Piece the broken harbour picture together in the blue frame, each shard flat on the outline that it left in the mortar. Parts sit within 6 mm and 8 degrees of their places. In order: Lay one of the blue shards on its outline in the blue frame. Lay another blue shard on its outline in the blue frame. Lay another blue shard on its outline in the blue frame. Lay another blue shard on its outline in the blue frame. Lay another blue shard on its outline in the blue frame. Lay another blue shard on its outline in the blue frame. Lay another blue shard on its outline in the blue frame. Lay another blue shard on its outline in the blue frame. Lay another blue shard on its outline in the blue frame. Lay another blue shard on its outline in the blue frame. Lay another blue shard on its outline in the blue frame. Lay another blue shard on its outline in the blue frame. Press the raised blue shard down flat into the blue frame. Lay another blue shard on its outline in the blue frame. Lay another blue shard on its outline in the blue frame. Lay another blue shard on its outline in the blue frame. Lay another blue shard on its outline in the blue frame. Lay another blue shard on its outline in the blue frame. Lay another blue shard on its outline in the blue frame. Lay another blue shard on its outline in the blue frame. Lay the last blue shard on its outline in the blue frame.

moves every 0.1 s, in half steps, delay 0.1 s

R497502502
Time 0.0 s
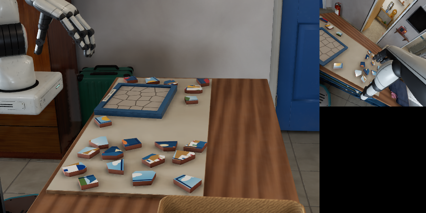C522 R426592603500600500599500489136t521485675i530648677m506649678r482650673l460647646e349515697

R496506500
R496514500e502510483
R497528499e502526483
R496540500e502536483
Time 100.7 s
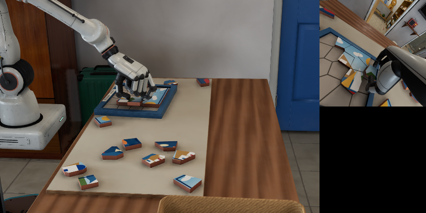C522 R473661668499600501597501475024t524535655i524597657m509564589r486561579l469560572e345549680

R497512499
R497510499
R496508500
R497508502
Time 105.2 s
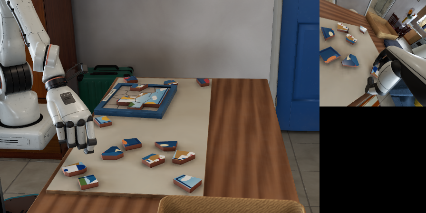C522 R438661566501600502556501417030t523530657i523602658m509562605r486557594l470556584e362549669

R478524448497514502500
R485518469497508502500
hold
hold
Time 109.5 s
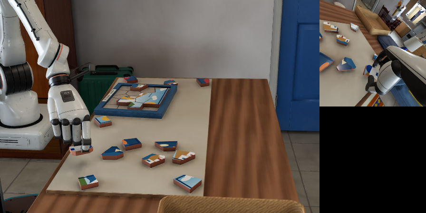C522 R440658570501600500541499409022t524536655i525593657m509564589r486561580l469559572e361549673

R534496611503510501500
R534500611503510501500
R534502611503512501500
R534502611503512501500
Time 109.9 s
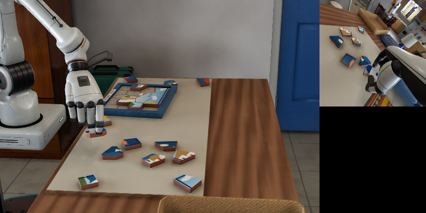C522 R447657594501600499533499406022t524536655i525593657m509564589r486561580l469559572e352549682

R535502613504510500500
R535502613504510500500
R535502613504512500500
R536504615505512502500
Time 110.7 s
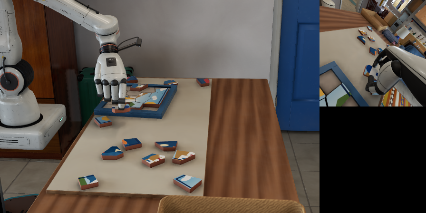C522 R463656643501600498515498401022t524536655i525593657m509564589r486561580l469559572e355548679

R535504613503512501500
R535504613503512501500
R536504615505510502500
R535504613505510502500
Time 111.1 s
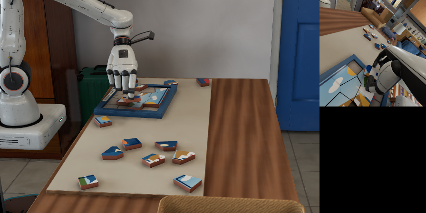C522 R471656667501600497505497400022t524536655i525593657m509564589r486561580l469559572e367549681

R534506611505512502500
R533510610505512502500
R529514598504510500500
R524516585504510500500
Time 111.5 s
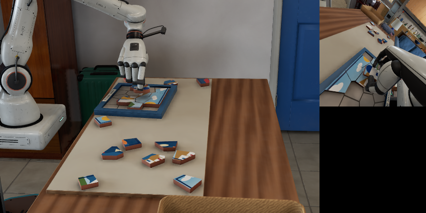C522 R478657692501600498496498400022t524536655i525593657m509564589r486561580l469559572e382553689

R516516562503508501500
R510514538503504501500
R503508519504502500500
hold
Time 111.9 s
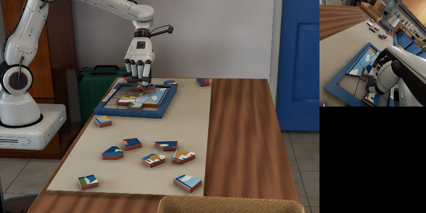C522 R483659706501600498490498401022t524536655i525593657m509564589r486561580l469559572e391557696

hold
hold
hold
hold
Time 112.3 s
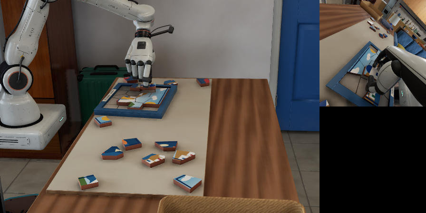C522 R483660707501600500490500401022t524536655i525593657m509564589r486561580l469559572e391558696

hold
R497504499503500501500
R494508501
R491510500503500501500t502516494i502486494
R494510501503500501500
R497510499
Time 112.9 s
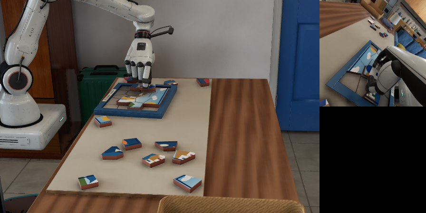C522 R482661707500600501490501401022t524536655i525593657m509564589r486561580l469559572e391557696

R496510497
R496510497
R498510497
R500510496
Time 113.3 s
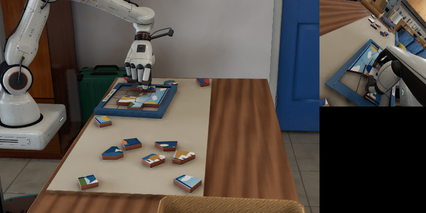C522 R482663707500600502490502401022t525536655i525593657m509564589r486561580l469559572e392558696

R499508494
R498506497
R497504499
hold
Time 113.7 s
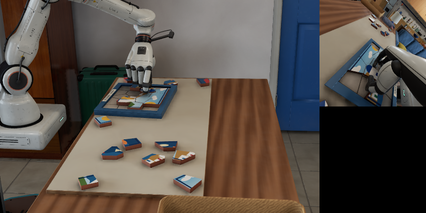C522 R482665706500600502490502401022t525536655i525593657m509564589r486561580l469559572e393558696

R497502499
R496502497
hold
Rt501514495i501488495
Rt500506498i500494498
Rt500499500i501500500
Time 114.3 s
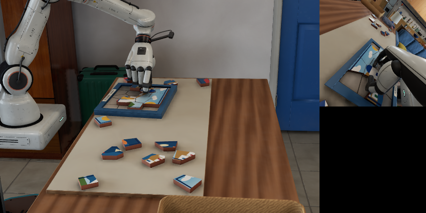C522 R482665706500600502490502401022t525536655i524593657m509564589r486561580l469559572e393558697

Ri501501500
Rt500498500i500502500
R497500499t499497500i499504500
Rt499495500i499506500
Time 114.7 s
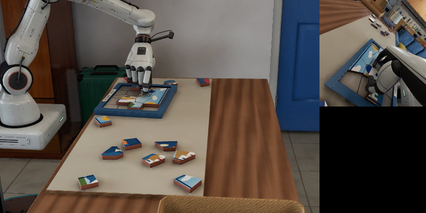C522 R482665706500600502490502401023t525535655i525594656m509564589r486561580l469559572e393558697

Rt497495504i498511504m500498507r500499502l501498505
Rt499497503i498510504m500497510r500497509l500498504
Rt499499502i497509505m500497511r500498506l501497508
Ri498508503m500500509
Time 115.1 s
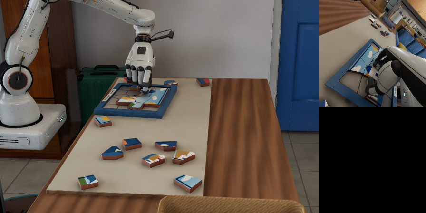C522 R482665707500600502490502401031t523529658i523601658m509562595r486559583l469557576e392558697

R496504497i498507503r500500503l500500504
R496504497m500501504l500500503
R496498497r500500503
R495490496r500500503l501500502
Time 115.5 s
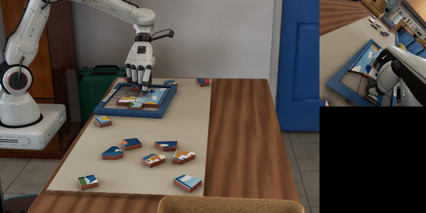C522 R483664707500600501490501401033t523529658i522605660m509562604r486558589l469556582e392558697

R499484482502496499500i499502501r500500503l501500502
R505482463502490499500i500497499
R511484430500482500500i501495498r500499502
R517488399500476500500i501495498
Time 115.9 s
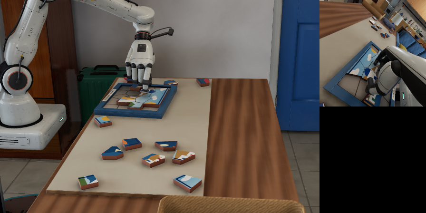C522 R483661703500600502493502400034t523529658i522608662m509562605r486558592l470556585e390557694

R521492381500474500500
R521494381499474498500
R521496381496474497500
R520498379496474497500
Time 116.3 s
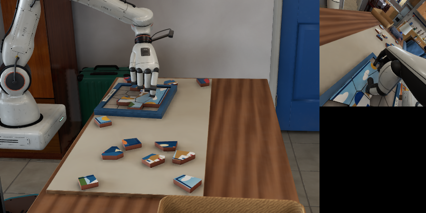C522 R488659679499600503513503401032t522529658i523603660m509562605r486557594l470556585e384553686

R520500379498474497500
R522500378498474497500
R521500381496474497500
R522500378496474497500
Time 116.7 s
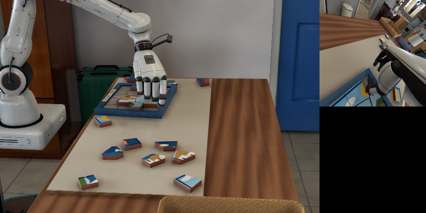C522 R494659653499600503532503405032t522529658i523603660m509562605r486557594l470556585e381552679

R522502378498474497500
R522502378498474497500
R521500381498474497500
R523498380498474497500
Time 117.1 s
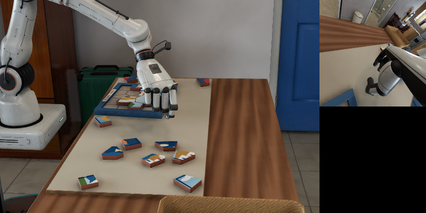C522 R499660627498600502551503414032t522529658i523603660m509562605r486557594l470556585e383553673

R523500377495474496500
R522502378497476495500
R521506381498476497500
R523510380498474497500
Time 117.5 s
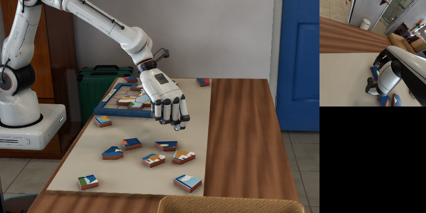C522 R505659601499600502567502426032t522529658i523603660m509562605r486557594l470556585e389556663

R520518388498474497500
R516524402498474497500
R512526427498478497500
R508522452498486497500
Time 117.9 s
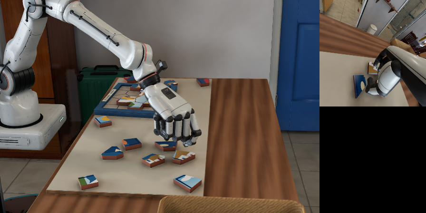C522 R510663577498600501581502441032t522529658i523603660m509562605r486557594l470556585e398565649

R504514477498494497500
R501506493
hold
R497500502499500498500
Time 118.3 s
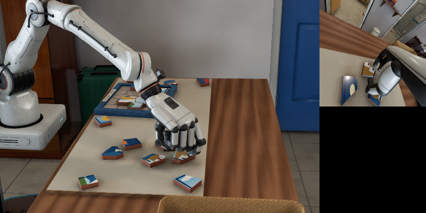C522 R512666570499600501585501447032t522529658i523603660m509562605r486557594l470556585e400568644

hold
hold
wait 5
R497500504
hold
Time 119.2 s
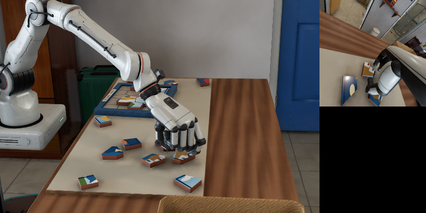C522 R512666570500600500585500447032t522529658i523603660m509562605r486557594l470556585e400568644

hold
R502504503500498500500
R506508506
R505512504500498500500
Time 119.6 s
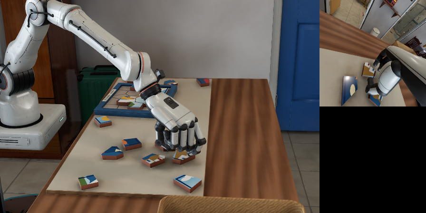C522 R512666570500600500585500447032t522529658i523603660m509562605r486557594l470556585e400568644

R501514502
R497514502
R497512502
hold
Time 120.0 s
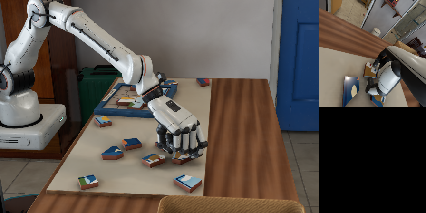C522 R513669571500600500585501448032t522529658i523603660m509562605r486557594l470556585e401569643

hold
hold
Rt501503496i501497496
Rt501505496i501495496
Ri501495498
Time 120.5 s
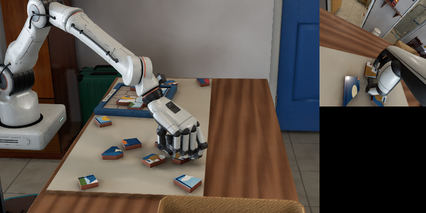C522 R513670571500600500585500448031t523530657i523602659m509562605r486557594l470556585e401569643

Rt501503499i501495500
Ri500495500
Rt499498502i500499500
Rt500504501i501495498m500500498r500500498l500500498
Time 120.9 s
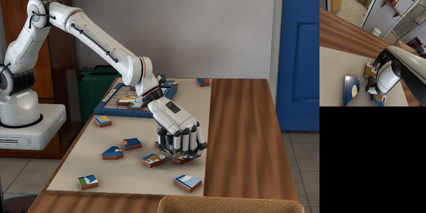C522 R513670571500600500585500448025t524533655i524597657m509562605r486557594l470556585e401569643

Rt500509499i502491496m500499495r500500496l501500496
Rt501513495i502487495r500500496
Rm500500495r500500496l501501496
Rt501514495m500500495r500500496l501501496
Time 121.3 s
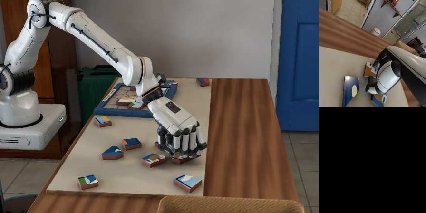C522 R513670571500600500585500448024t523533656i524596656m509561601r486557590l470556581e401569643

Ri502486495r499500496
Rm500500496r499501496l500501497
Rt501514495m500500496r500501496l500501497
Rm500500496r500501496l500501497
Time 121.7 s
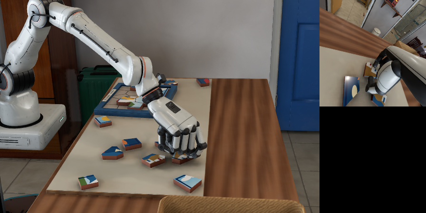C522 R513670571500600500585500448024t523533656i524596657m509561596r486557585l470557577e401569643

Rt502515494i503485494m500501496r500501497l500501497
R497498502
R497492502m500502498r499502498l500501498
R497478502
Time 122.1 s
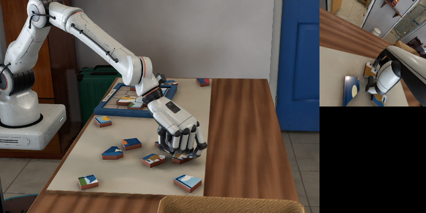C522 R513669571500600500585500448024t524534656i524596657m509562590r486558581l469558573e401569643

R497466504500502500500
R495462519500514500500t500515495m500501499r500502499
R493466536500526500500
R490470549499530498500
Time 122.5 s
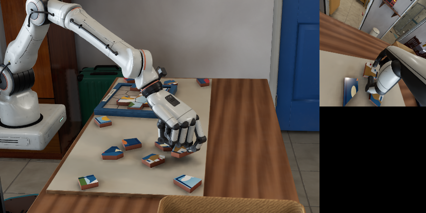C522 R513664572500600501583501444025t524534656i524596657m509564589r486560580l469559572e400567646

R489480554498530501500
R487486560498530501500
R488488564499532503500
R485488577501538502500
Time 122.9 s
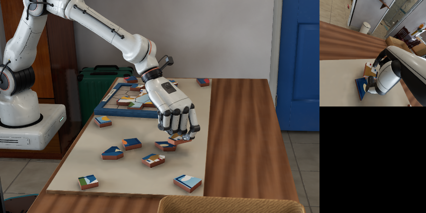C522 R511659583501600500568499427025t523534656i524596657m509564589r486561579l469559572e396561655

R484490587501544502500
R482496595499548503500
R481500602499552503500
R480502605499552503500
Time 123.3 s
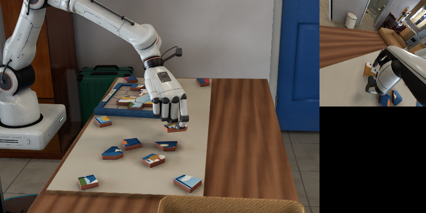C522 R507657601501600500541500409025t523534656i524596657m509564589r486561579l469559572e393558664

R480500605501554502500
R480500605502554503500
R480502605502552503500
R479504606502552503500
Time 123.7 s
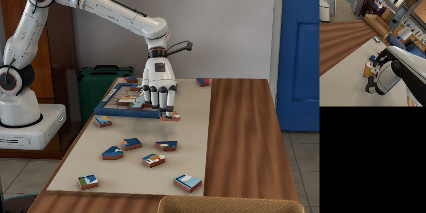C522 R503656623502600499501499400025t523534656i524596657m509564589r486561579l469559572e396558672

R479504603504552503500
R480502605504554503500
R479502603504554503500
R479504606504554503500
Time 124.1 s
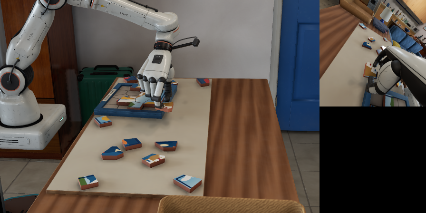C522 R499656646502600499462500408025t523534656i524596657m509564589r486561579l469559572e403562679

R478504604504552503500
R479504603504552503500
R479504606504554503500
R478506604505554502500
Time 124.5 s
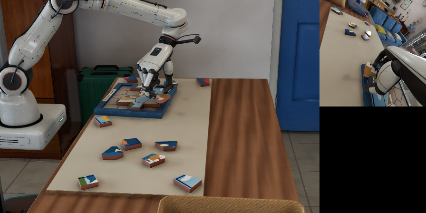C522 R495656668501600498428500430025t523534656i524596657m509564589r486561579l469559572e410567685

R478506604505554502500
R477504602504552503500
R475504603503554501500
R475506603504554500500
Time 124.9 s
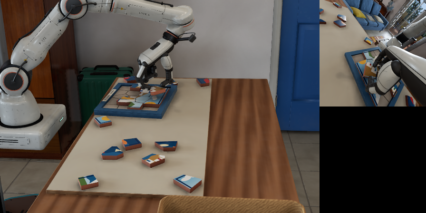C522 R491656690500600498407500464025t523534656i524596657m509564589r486561579l469559572e416572690

R477510599504552500500
R480512591504554500500
R481514577504552500500
R484514554506540499500
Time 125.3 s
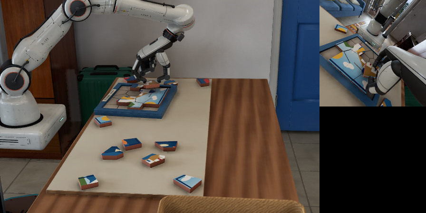C522 R487658712500600498400500504025t523534656i524596657m509564589r486561579l469559572e418575693

R489510534506524499500
R493506516506512499500
R496502505503504498500
hold
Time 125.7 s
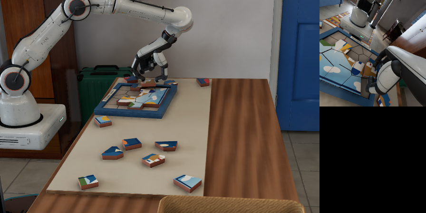C522 R485660721500600499403500526025t523534656i524596657m509564589r486561579l469559572e417574693

hold
R495502498
hold
hold
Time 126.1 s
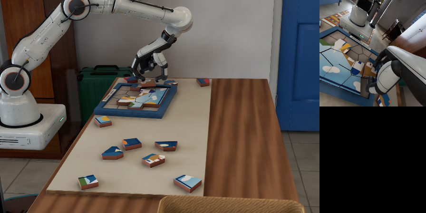C522 R485660721500600500403500526025t523534656i524596657m509564589r486561579l469559572e417574693

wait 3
R494502497
R494502494
R495500496t502514495
hold
hold
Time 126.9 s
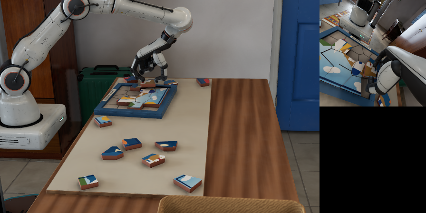C522 R485660720500600500403500526025t523534656i524596657m509564589r486561579l469559572e416573693

hold
R496506500504498503500
R497510502505496504500
R497512502504498503500
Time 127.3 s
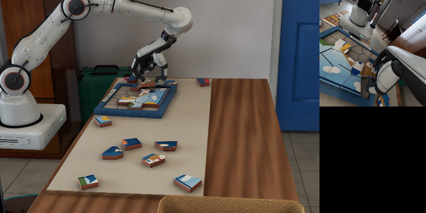C522 R485660721499600501403499525025t524534656i524596657m509564589r486561579l469559572e417574693

R496512500
R495512498
R492510498
R489510497
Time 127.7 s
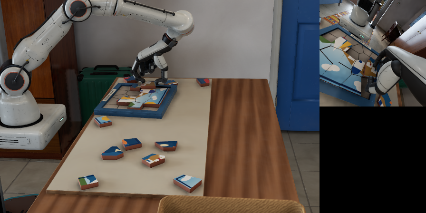C522 R485663721498600502403497525025t524534656i524596657m509564589r486561579l469559572e418575693

R492508498
R495506498
R495506498
hold
